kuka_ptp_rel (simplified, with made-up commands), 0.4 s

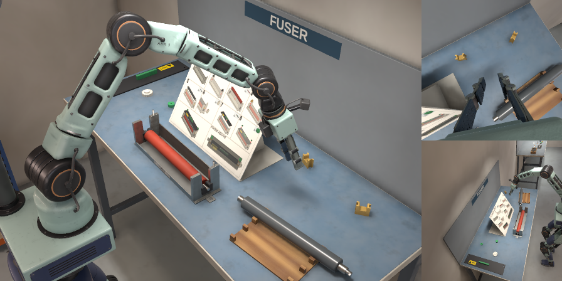R joints -6 36 -29 92 21 36 -17, 636 -176 156, 32 -16 -93, -24 -97 8, 37. Torso joints 389. Base. Camera -149 -879 1013, 46 65 -61, 81 -59 -2

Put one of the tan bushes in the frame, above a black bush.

PTP_REL {A1 5.34, A2 16.88, A3 -6.24, A4 -22.94, A5 4.02, A6 8.37, A7 21.34}
